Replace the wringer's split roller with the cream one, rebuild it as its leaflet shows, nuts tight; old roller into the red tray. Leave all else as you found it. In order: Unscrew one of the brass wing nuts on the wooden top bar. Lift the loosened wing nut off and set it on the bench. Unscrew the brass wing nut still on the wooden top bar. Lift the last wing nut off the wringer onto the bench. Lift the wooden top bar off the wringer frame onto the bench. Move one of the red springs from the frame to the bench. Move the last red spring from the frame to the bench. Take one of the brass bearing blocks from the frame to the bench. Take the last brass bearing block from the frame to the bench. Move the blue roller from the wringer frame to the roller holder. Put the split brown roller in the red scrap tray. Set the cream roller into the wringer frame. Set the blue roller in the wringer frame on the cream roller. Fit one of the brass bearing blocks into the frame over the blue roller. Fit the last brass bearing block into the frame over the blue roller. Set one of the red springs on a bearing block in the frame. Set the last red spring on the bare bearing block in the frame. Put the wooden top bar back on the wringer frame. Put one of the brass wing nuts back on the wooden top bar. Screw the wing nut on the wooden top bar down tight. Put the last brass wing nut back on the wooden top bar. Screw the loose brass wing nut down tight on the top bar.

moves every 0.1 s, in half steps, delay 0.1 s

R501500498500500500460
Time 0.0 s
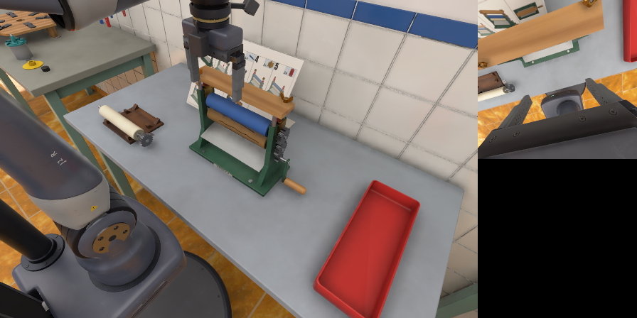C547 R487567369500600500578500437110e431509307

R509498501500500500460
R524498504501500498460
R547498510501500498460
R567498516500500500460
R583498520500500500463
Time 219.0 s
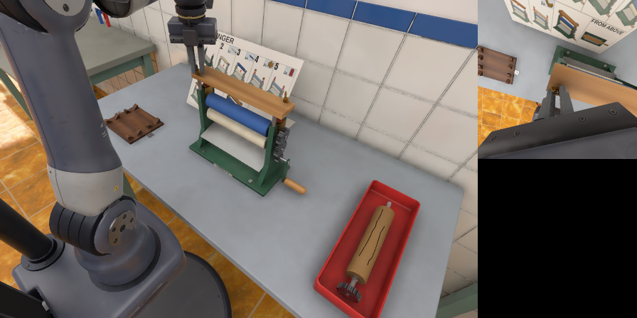C547 R472578411501600500600499496012e442512332

hold
hold
R501498498500498500540
R501498498500498500540
R499498497500498500540
R499500497500500500540
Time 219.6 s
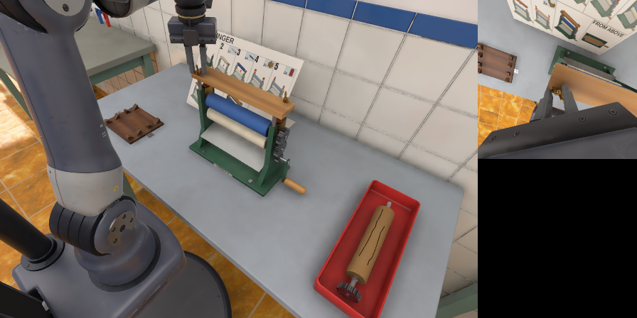C547 R472578410501600500600499497031e442512332

R501500498500500500534
hold
hold
hold
hold
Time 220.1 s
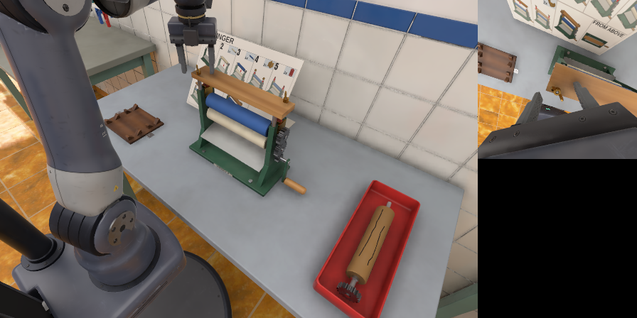C547 R472578410501600500600499497065e442512332

hold
R498488499
R498470499
R498444496
R497418493502500501500
R491408484
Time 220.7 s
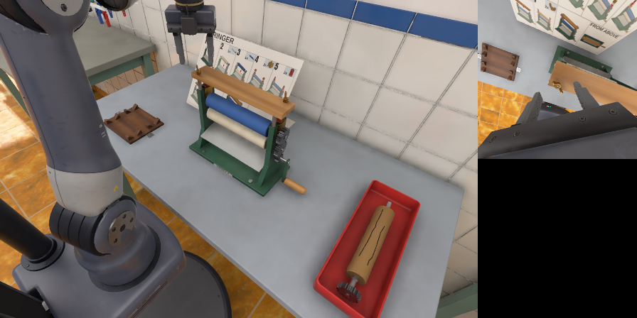C547 R471567410500600501600500498065e442511331

R483414474
R471430464
R464450454
R463468451
R469484457
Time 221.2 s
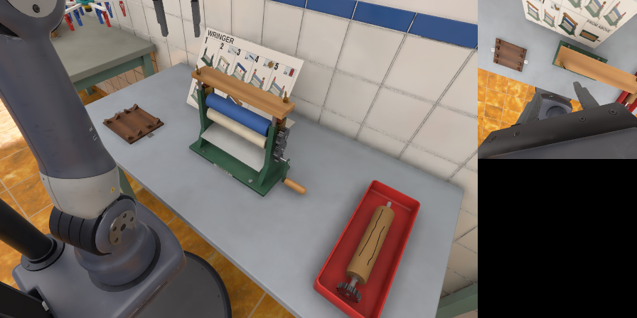C547 R464550400500600501600500498065e438509321

R478494471
hold
R499500497
hold
hold
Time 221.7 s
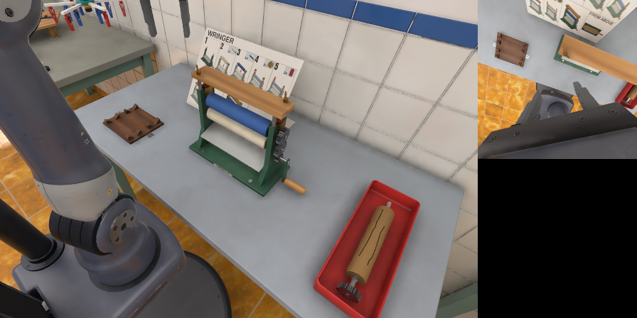C547 R461550397500600501600500498065e436509318

hold
hold
R503500499
hold
hold
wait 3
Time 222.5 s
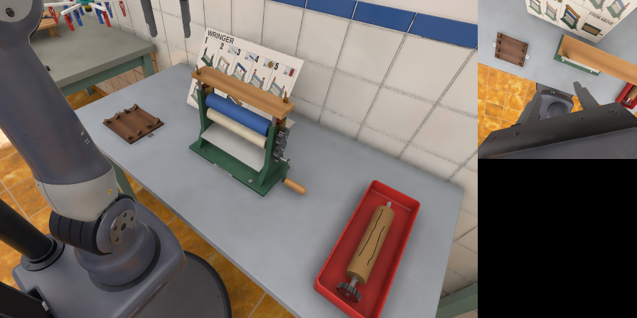C547 R461550397500600501600500498065e436509318

hold
hold
hold
hold
hold
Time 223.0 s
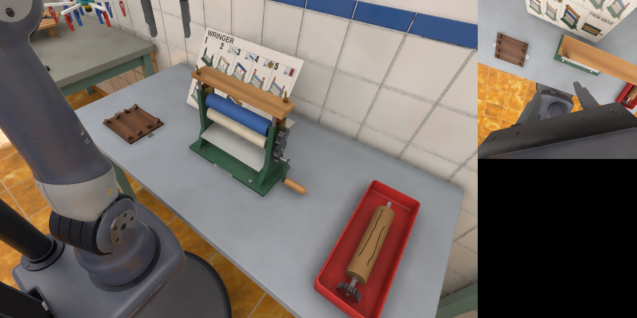C547 R461550397500600501600500498065e436509318

done
